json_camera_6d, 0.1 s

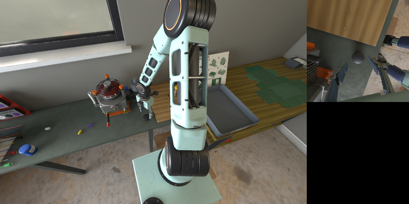R -51 78 791, -1 60 80, 75 53 -39, 76. Base. Camera 1539, 0 -61 -79
{"arm": {"position": [-0.051, 0.078, 0.791], "rotation": [0.662, -0.598, 0.453, 0.750, 0.534, -0.391], "gripper": 0.076}, "base": [0.000, 0.000, 0.000]}

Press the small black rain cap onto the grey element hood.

{"arm": {"position": [-0.051, 0.083, 0.798], "rotation": [0.660, -0.602, 0.448, 0.751, 0.533, -0.389], "gripper": 0.076}, "base": [0.000, 0.000, 0.000]}
